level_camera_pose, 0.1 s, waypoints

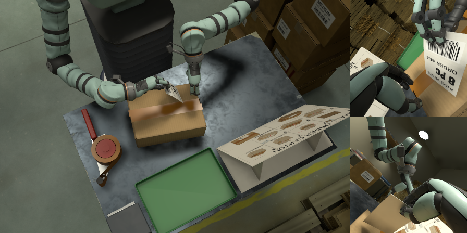R -14 1085 551, 68 71 18, 68 -71 18, 0, tips 13 35 103, 18 43 104, 3 46 104. L 85 1126 570, 1 100 -1, -20 1 98, 30, tips 13 -18 104, 18 -61 105, 3 -61 105. Base. Camera 2092, 2 93 37, 100 -2 0
R497771388568571518568429518000t500500500i500500500m500500500 L521781392501600499480501598030t500500500i500500500m500500500 B500500500

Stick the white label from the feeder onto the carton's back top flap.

R491778387569571518569429517000t501505498i499495498m500499500 L515784391501600499481501598030i500501500
